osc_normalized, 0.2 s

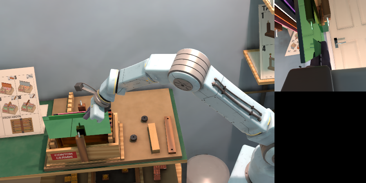R 718 124 253, 58 35 -74, -52 85 -1, 2. Base. Camera 40 873 1218, 39 -64 -66, -88 -46 -7

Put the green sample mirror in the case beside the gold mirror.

[0.000, -0.002, -0.010, 0.006, 0.002, 0.000, 1.00, 0.000, 0.000, 0.000]
